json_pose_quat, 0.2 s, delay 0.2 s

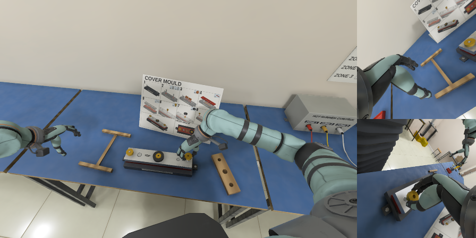R 372 -149 96, -1 -1 -100, 0 100 -1, 25, tips 13 19 104, 20 56 105, 5 56 105. L 500 274 172, 1 -6 -100, -92 39 -4, 70, tips 13 2 104, 20 -81 105, 5 -81 106. Base. Head -16 45. Camera 99 -22 649, 64 -19 -74, -27 -96 2
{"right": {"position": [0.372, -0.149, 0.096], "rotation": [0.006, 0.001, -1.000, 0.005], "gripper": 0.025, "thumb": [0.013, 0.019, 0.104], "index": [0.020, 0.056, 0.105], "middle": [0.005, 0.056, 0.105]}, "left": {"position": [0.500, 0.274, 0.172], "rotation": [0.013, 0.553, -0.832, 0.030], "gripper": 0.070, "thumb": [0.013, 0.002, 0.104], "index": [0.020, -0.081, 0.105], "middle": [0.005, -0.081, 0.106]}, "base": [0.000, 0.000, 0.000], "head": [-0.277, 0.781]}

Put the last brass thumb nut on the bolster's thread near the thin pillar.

{"right": {"position": [0.371, -0.146, 0.093], "rotation": [0.007, 0.006, -1.000, 0.004], "gripper": 0.010, "thumb": [0.014, 0.030, 0.102], "index": [0.019, 0.050, 0.104], "middle": [0.005, 0.051, 0.104]}}
